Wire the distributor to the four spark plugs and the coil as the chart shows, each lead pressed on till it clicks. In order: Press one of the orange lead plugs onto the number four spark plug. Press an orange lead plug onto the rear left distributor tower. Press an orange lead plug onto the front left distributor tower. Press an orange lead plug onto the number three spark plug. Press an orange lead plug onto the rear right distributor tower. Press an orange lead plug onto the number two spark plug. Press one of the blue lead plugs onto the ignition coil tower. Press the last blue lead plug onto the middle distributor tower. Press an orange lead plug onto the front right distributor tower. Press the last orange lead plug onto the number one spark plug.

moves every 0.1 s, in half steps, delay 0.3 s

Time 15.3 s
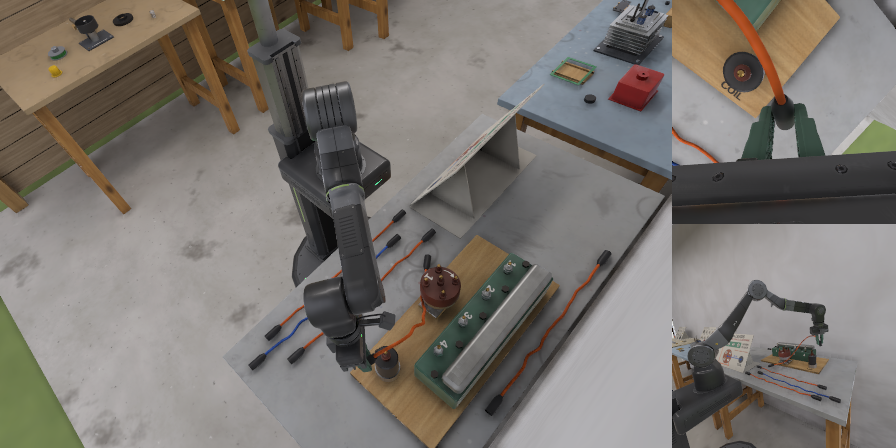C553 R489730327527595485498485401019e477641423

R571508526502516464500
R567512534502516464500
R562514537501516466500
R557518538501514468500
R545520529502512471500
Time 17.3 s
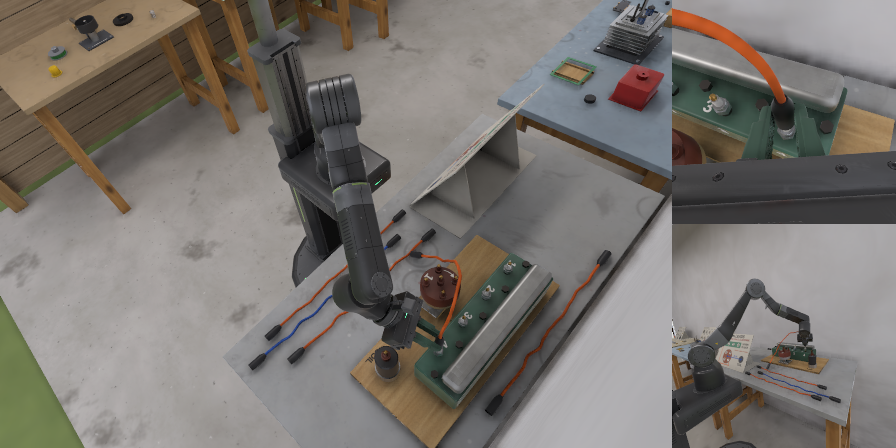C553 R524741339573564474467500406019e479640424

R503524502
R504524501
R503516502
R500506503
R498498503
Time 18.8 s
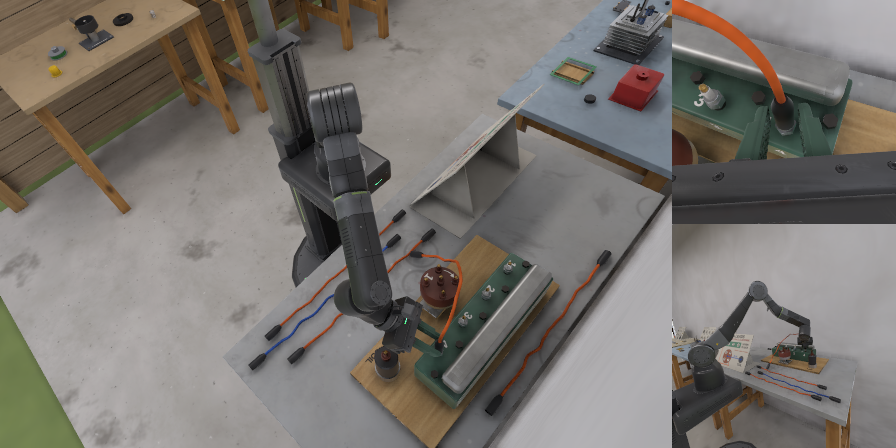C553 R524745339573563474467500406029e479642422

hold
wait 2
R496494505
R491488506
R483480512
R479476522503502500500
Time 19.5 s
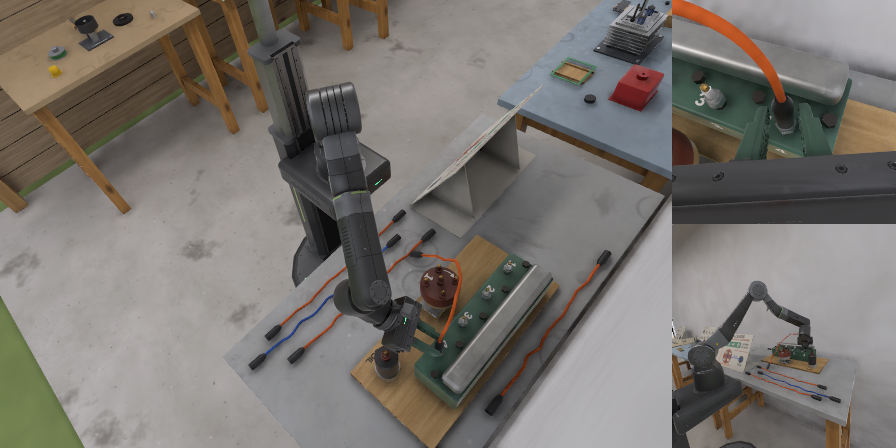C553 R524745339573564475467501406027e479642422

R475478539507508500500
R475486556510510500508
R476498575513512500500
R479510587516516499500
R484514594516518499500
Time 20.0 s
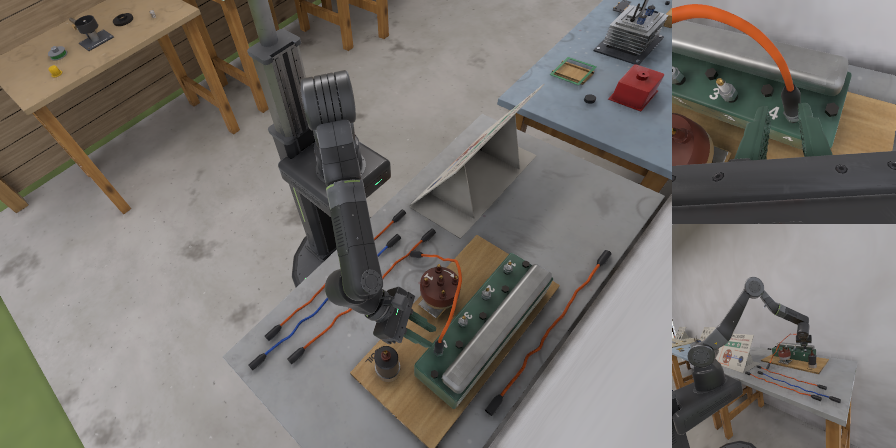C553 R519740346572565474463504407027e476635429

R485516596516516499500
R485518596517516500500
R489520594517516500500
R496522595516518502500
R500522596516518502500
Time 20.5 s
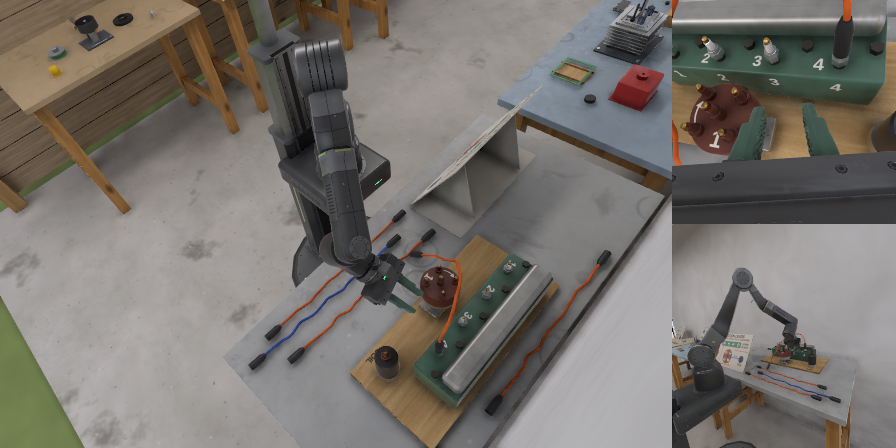C553 R513743372568568473448518417035e474625442

R503524595515518504500
R504526594515518506500
R509524594514518508500
R510522593512518507500
R512524584512518507500
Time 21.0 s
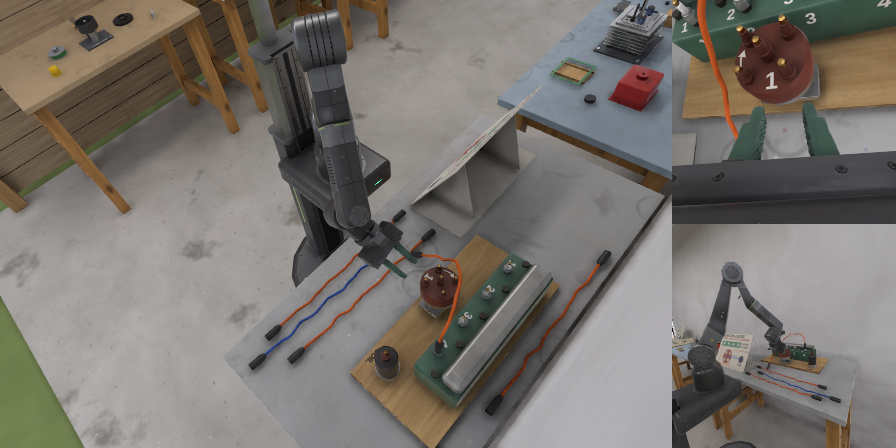C553 R513749396562573471435527429035e476620453

R513526572512518507500
R513528552511518506500
R513528532509514504500
R509524514508510503500
R505518506506506502500
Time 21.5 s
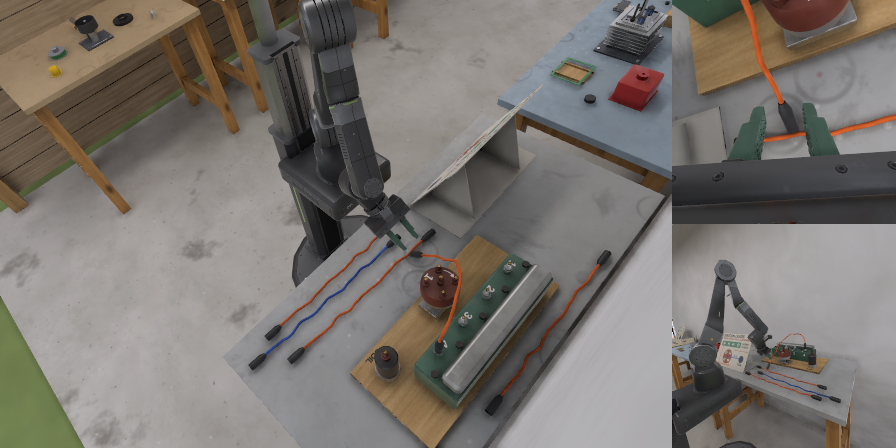C553 R516755418551580470422529445035e481617460

R502510501
hold
hold
hold
hold
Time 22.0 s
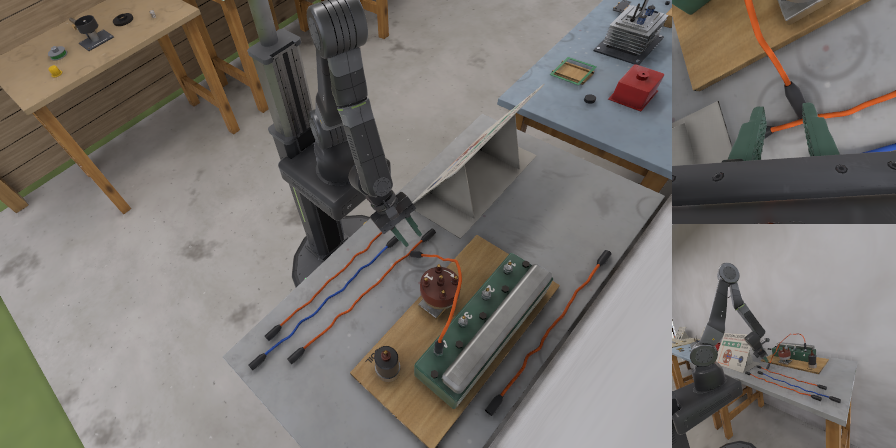C553 R518760421548583471418530452035e484619457

R500502500
hold
R500502500
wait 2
R502508497502496504500
R506518492504490511500
R511528488507484518500
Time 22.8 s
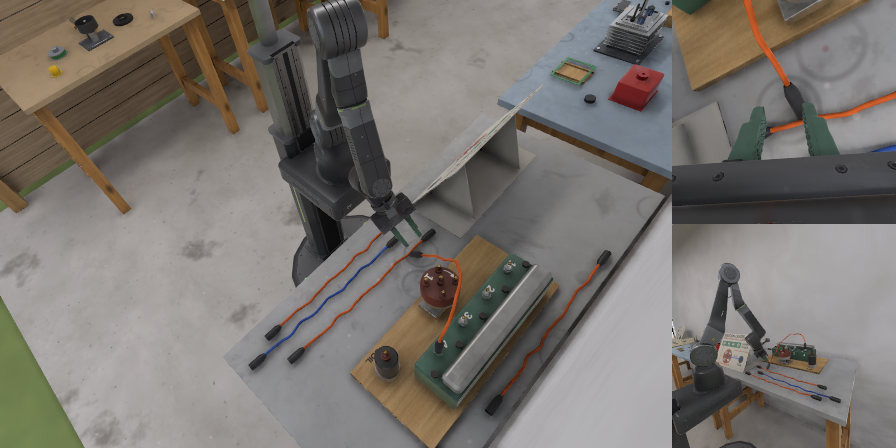C553 R518760421548583471418530452035e484619457

R512532487506480522500
R511532486506478522500
R507530490507478523500
R502530497506478525500
R502526501506478525500
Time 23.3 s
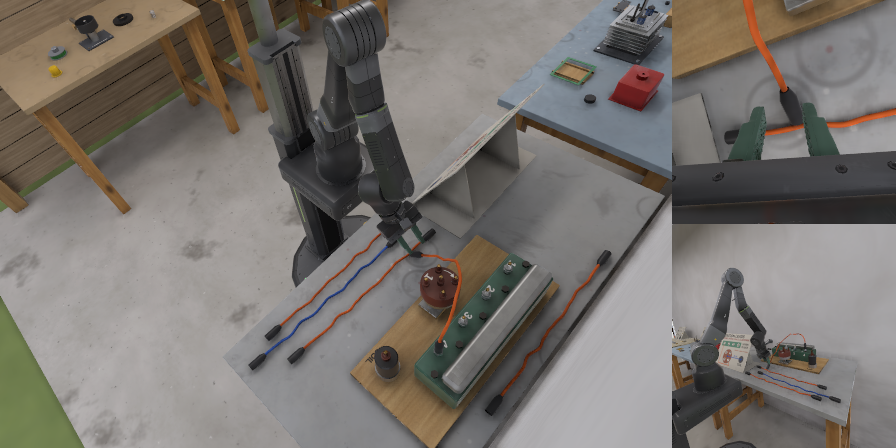C553 R520767417538591483422521441035e494623453

R499524502506480522500
R499524502505484516500
R499520502503490510500
R500514503
hold
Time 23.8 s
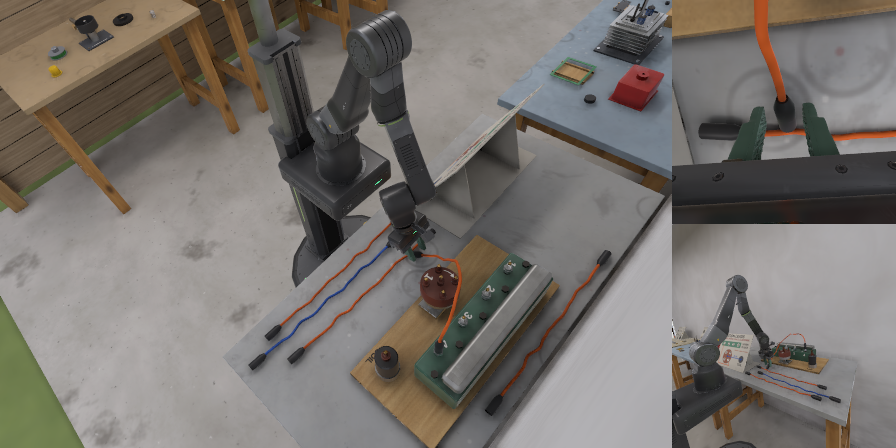C553 R521774417521598494432510428035e505628450

hold
R498500499500500500465
hold
hold
hold
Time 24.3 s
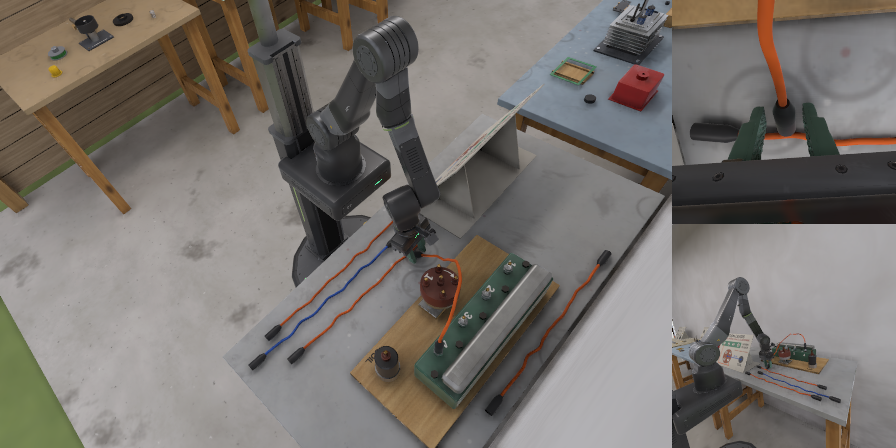C553 R521775417519598495433509426035e506629449

hold
hold
hold
hold
hold
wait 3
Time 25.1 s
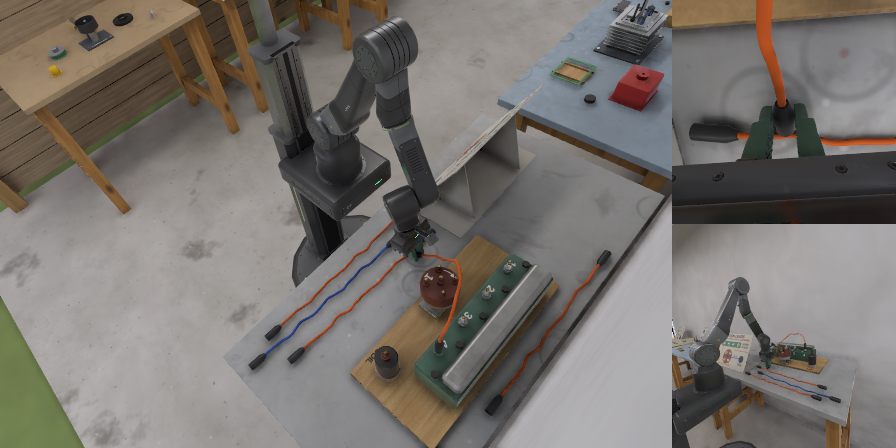C553 R521775417519598495433509426019e506630449

R500494503
R502484501498500499500
R504468498495498494500
R510452493494496488500
R520436487490492483500
R530426480488490479500
R535420477488490476500
R539418472488490476500
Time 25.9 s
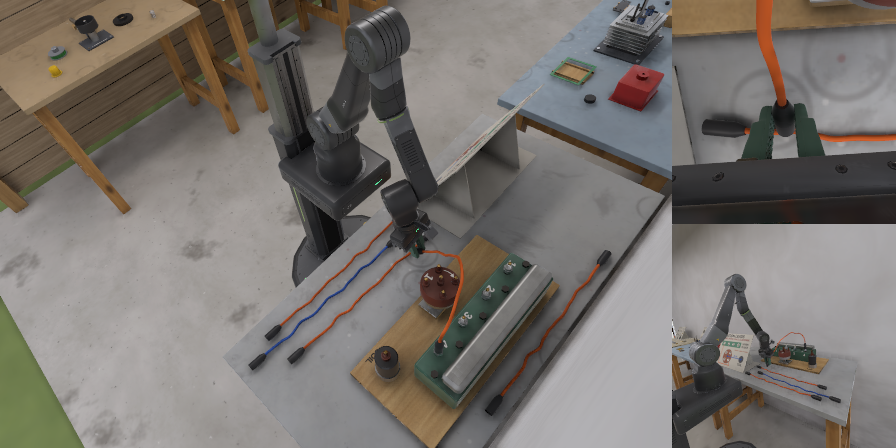C553 R523767416525596492435511425019e499623457

R535418467487490475500
R527424461488490473500
R519436452488490473500
R514448445487490475500
R516462439483492480500
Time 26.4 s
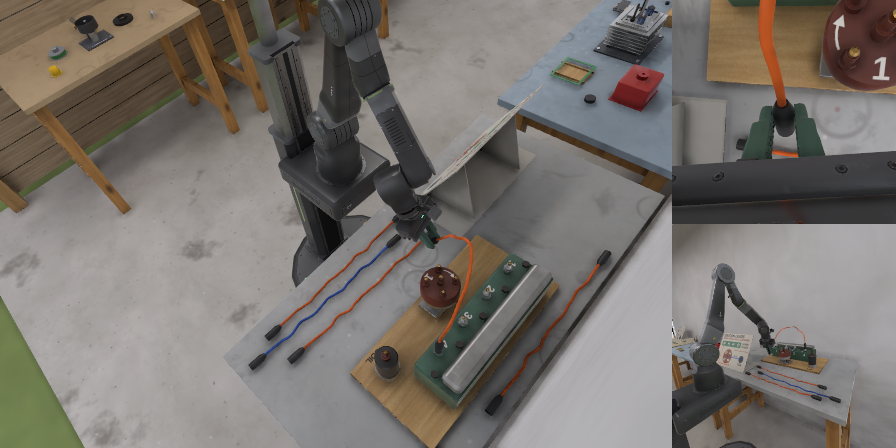C553 R532745408547587484446514417019e487616467

R519476434478494483500
R524488435475496483500
R525498441475496483500
R517508450478496486500
R512516461483496490500
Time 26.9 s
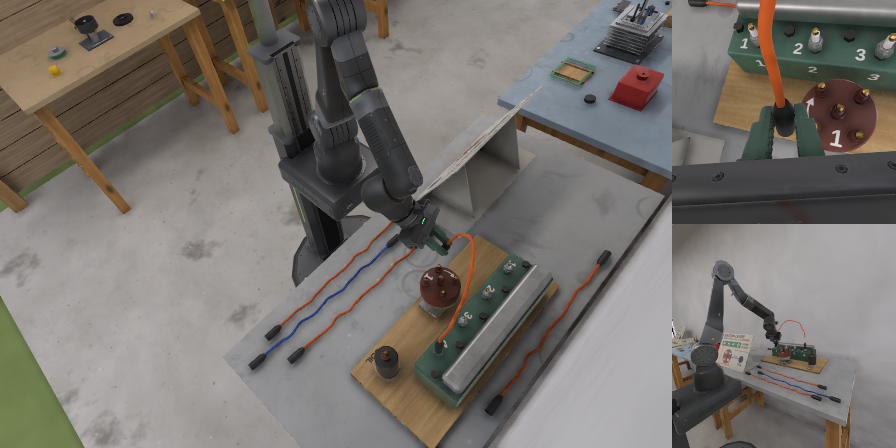C553 R537734392565572476455510411019e484617461

R507516478490498493500
R506512489495500496500
R504506498497500498500
hold
hold
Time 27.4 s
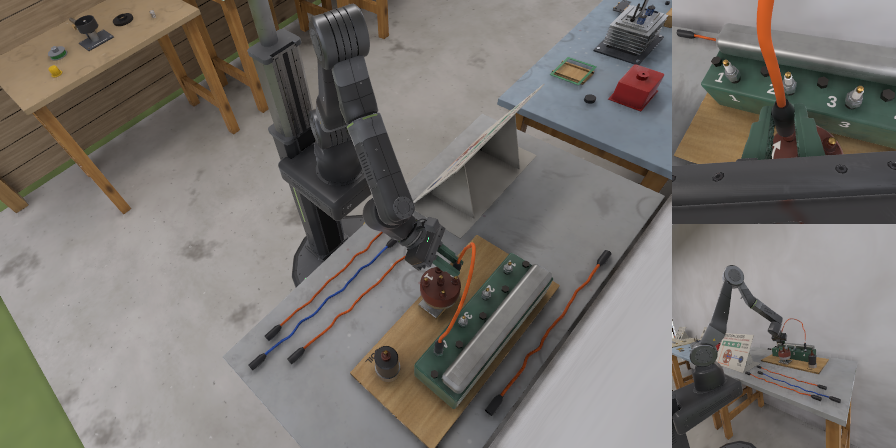C553 R541736381572561467458501409019e484622451

hold
hold
R500508503498500499500
R502516501498498496500
R500524500
R500526500
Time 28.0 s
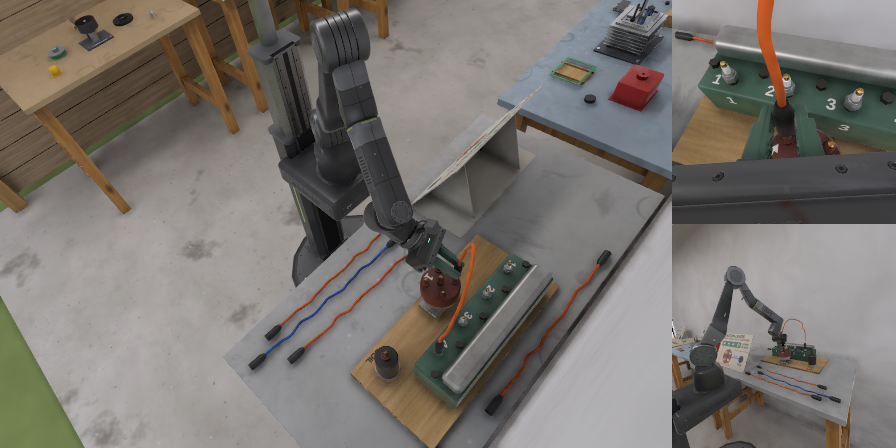C553 R542737381573560466458500409019e484622450

R499526502
R500524500
R503530500
R506526499
R506522499
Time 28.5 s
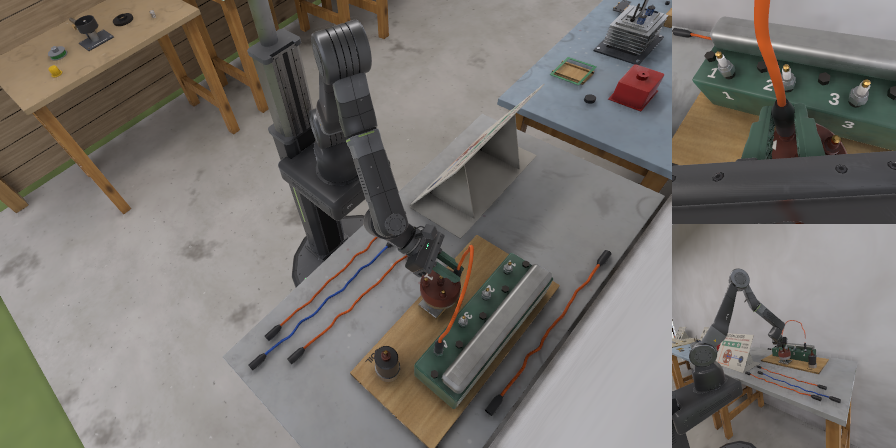C553 R542743381574558467459500409019e485626443

hold
R503510500
R502502501
R499500502
hold
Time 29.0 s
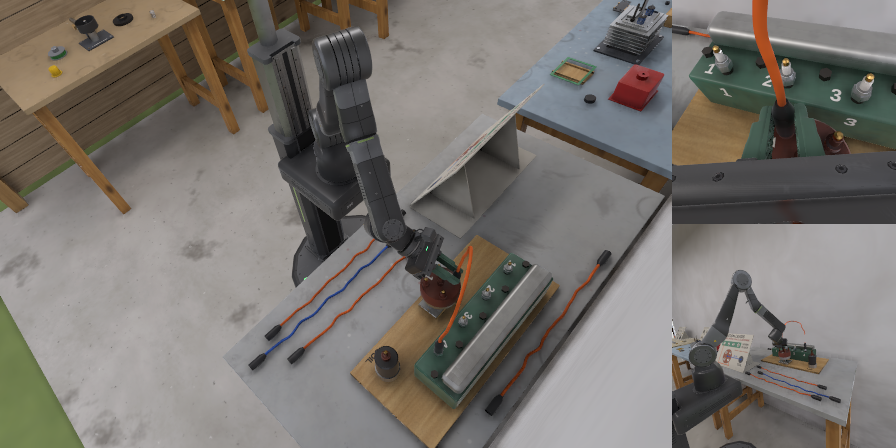C553 R542745381575557466459500409019e485627442

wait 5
R500500503500500500510
R500500503500500500508
hold
hold
hold
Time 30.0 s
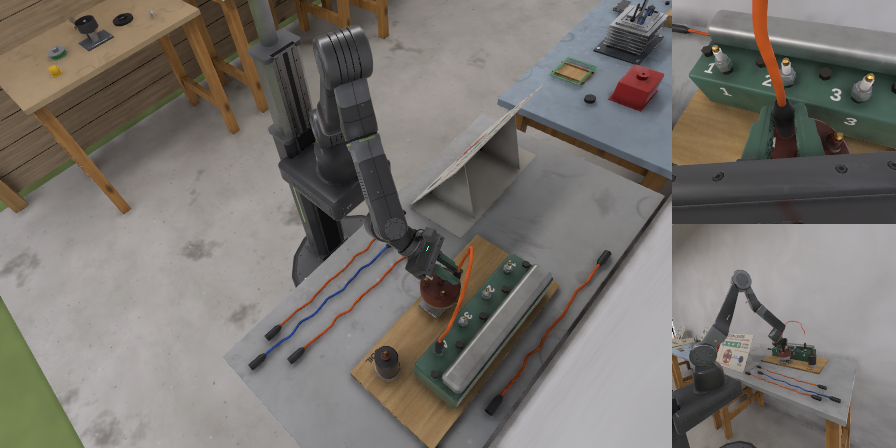C553 R542745381574558467459500409019e485627443

hold
hold
R499500502
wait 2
R495494504
R491488506
R483480510502502501500
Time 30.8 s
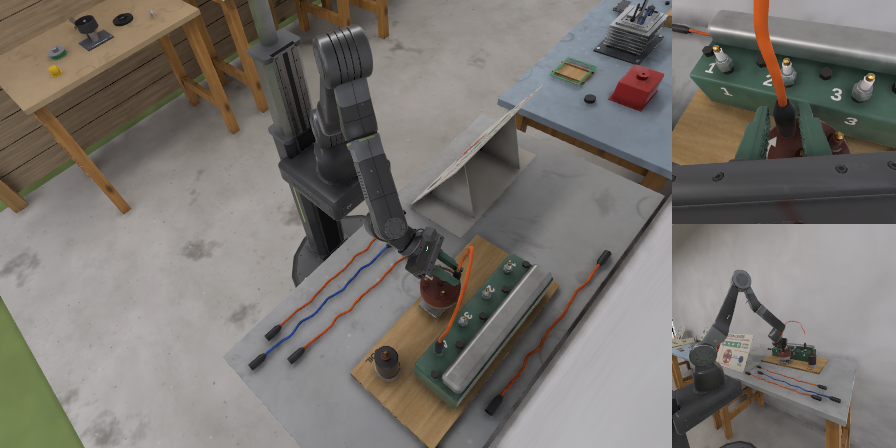C553 R542744381574558467459500409027e485626443

R478476513506504502500
R476474519512510501500
R476476522516514502508
R479484524520518503500
R483492525526520505500
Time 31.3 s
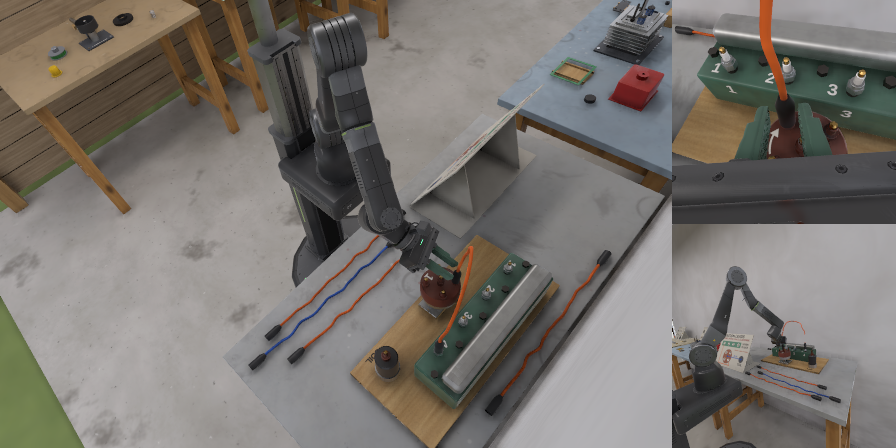C553 R537739384572561467455504411027e482622450

R486498525529522505500
R488504526529524505500
R489510527529524505500
R491514528529524505500
R492516527529524505500
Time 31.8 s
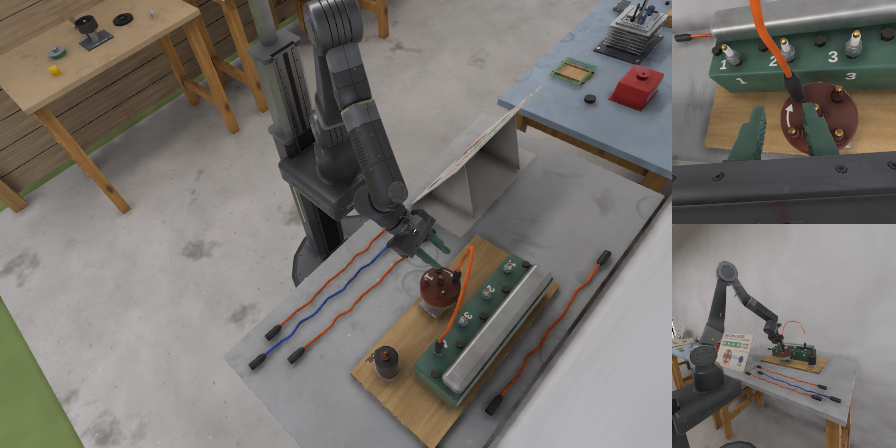C553 R532737392563572470437524426035e482617460

R491518528529524505500
R491518528529524505500
R491518528530524503500
R491518528530524503500
R491518528529524505500
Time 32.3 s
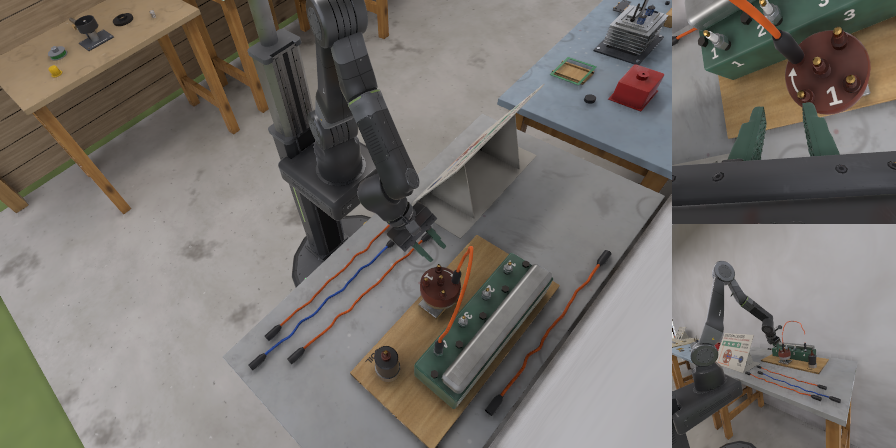C553 R530741399554581478422538451035e484616464

R493516530529522505500
R493518530529522505500
R493518530529524505500
R494518528529524505500
R494518528530524503500
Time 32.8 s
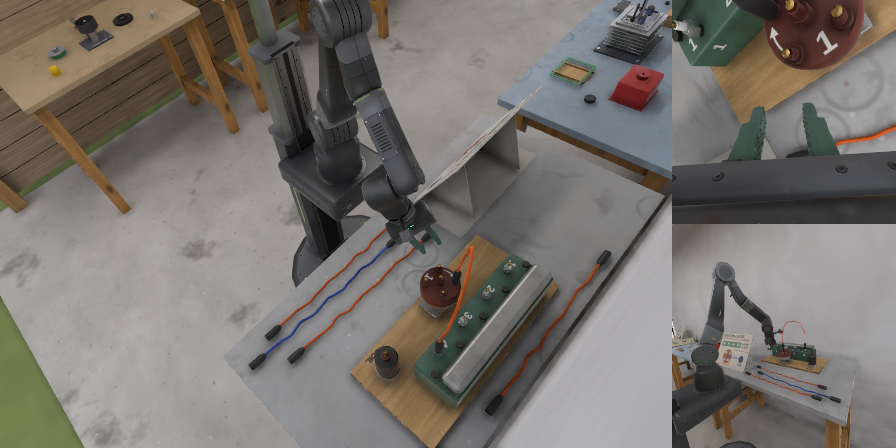C553 R527745406548587490413545479035e486617463

R495518526530524503500
R497518528529524505500
R497518528528524503500
R495518529529522502500
R494518528530522503500
